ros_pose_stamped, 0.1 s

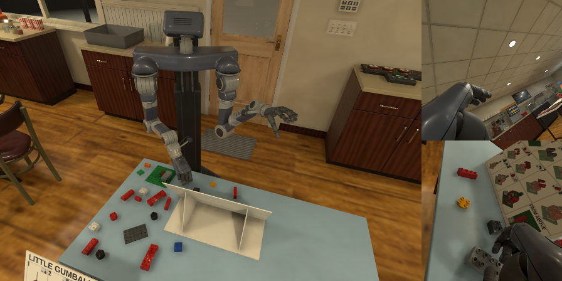R 376 -31 27, 0 0 -100, 87 50 0, 12, tips 18 27 106, 18 66 108, 7 43 74, -10 41 66, -21 39 60. L 467 390 395, 89 24 -38, -36 -9 -93, 96, tips 15 12 123, 21 -106 124, 4 -106 125, -13 -107 122, -28 -104 102. Base. Camera 1244 -9 955, -78 10 -61, 10 99 3
right_pose: {position: {x: 0.3763, y: -0.0310, z: 0.0267}, orientation: {x: 0.500, y: 0.866, z: 0.001, w: 0.000}}
right_gripper: {position: 0.0121}
right_thumb: {thumb_x: 0.0176, thumb_y: 0.0274, thumb_z: 0.1059}
right_index: {index_x: 0.0179, index_y: 0.0660, index_z: 0.1075}
right_middle: {middle_x: 0.0065, middle_y: 0.0431, middle_z: 0.0737}
right_ring: {ring_x: -0.0099, ring_y: 0.0406, ring_z: 0.0659}
right_little: {little_x: -0.0214, little_y: 0.0390, little_z: 0.0595}
left_pose: {position: {x: 0.4670, y: 0.3898, z: 0.3952}, orientation: {x: -0.658, y: 0.505, z: -0.339, w: 0.444}}
left_gripper: {position: 0.0960}
left_thumb: {thumb_x: 0.0150, thumb_y: 0.0120, thumb_z: 0.1231}
left_index: {index_x: 0.0211, index_y: -0.1057, index_z: 0.1242}
left_middle: {middle_x: 0.0040, middle_y: -0.1062, middle_z: 0.1253}
left_ring: {ring_x: -0.0125, ring_y: -0.1069, ring_z: 0.1216}
left_little: {little_x: -0.0282, little_y: -0.1044, little_z: 0.1022}
base: {forward: 0.0000, left: 0.0000, turn_left: 0.000}

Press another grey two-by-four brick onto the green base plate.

right_pose: {position: {x: 0.3759, y: -0.0314, z: 0.0182}, orientation: {x: 0.500, y: 0.866, z: 0.001, w: 0.001}}
right_gripper: {position: 0.0126}
right_thumb: {thumb_x: 0.0175, thumb_y: 0.0276, thumb_z: 0.1057}
right_index: {index_x: 0.0180, index_y: 0.0659, index_z: 0.1076}
right_middle: {middle_x: 0.0065, middle_y: 0.0432, middle_z: 0.0733}
right_ring: {ring_x: -0.0100, ring_y: 0.0405, ring_z: 0.0652}
right_little: {little_x: -0.0213, little_y: 0.0392, little_z: 0.0599}
left_pose: {position: {x: 0.4670, y: 0.3899, z: 0.3951}, orientation: {x: -0.658, y: 0.505, z: -0.339, w: 0.445}}
